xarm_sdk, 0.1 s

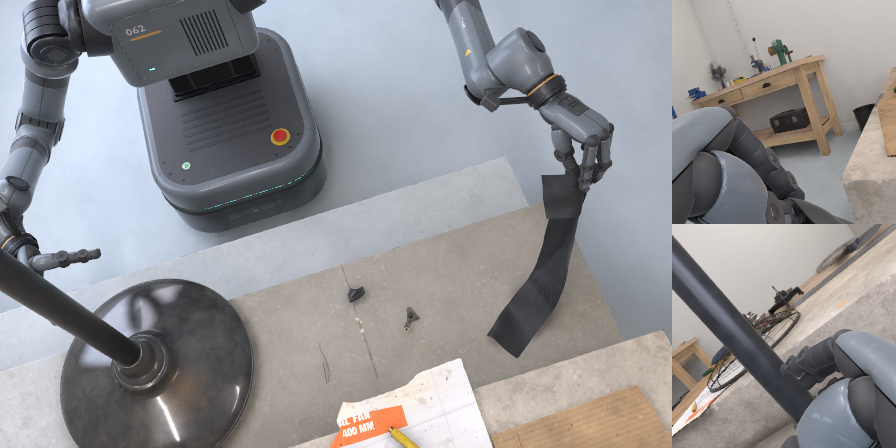R 542 -269 221, 35 92 -18, 94 -34 9, 96, tips 17 -13 122, 29 106 124, 6 107 125, -18 107 121. L 668 569 297, 62 -1 -79, -67 -54 -51, 0, tips 18 -39 124, 24 -51 125, 6 -46 124, -14 -43 56. Camera 1102 163 1302, -44 1 -90, 27 95 -12
right.set_servo_cartesian([542.0, -269.3, 221.3, 153.9, -78.6, 95.8])
right.set_gripper_position(850)
right.move_thumb(16.8, -12.7, 121.9)
right.move_index(29.1, 105.9, 123.5)
right.move_middle(5.6, 107.0, 124.6)
right.move_ring(-18.0, 106.8, 121.1)
left.set_servo_cartesian([667.8, 569.4, 296.7, -147.0, -20.0, -63.5])
left.set_gripper_position(0)
left.move_thumb(17.5, -38.8, 124.0)
left.move_index(23.8, -51.2, 125.2)
left.move_middle(5.6, -46.5, 123.6)
left.move_ring(-13.6, -43.2, 56.1)

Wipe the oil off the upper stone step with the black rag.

right.set_servo_cartesian([541.8, -269.4, 221.4, 153.9, -78.6, 95.8])
left.set_servo_cartesian([663.4, 569.3, 322.4, -147.0, -20.0, -63.5])
left.move_thumb(20.0, -63.3, 113.5)
left.move_index(22.8, -35.6, 118.6)
left.move_middle(5.6, -38.0, 118.1)
left.move_ring(-13.4, -42.7, 56.3)
